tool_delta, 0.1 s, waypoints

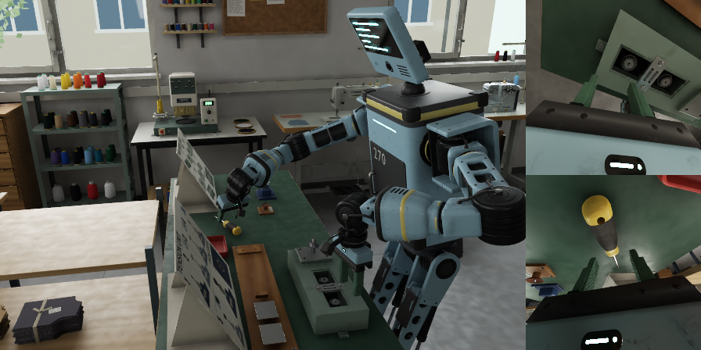R -146 722 1520, -28 86 42, -84 -1 -55, 56. L 213 653 966, 1 100 1, -37 0 93, 54. Base. Camera 1619, -1 34 94, 100 2 0

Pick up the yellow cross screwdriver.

R511498518499500498500 L500499500499501500500 B500500500
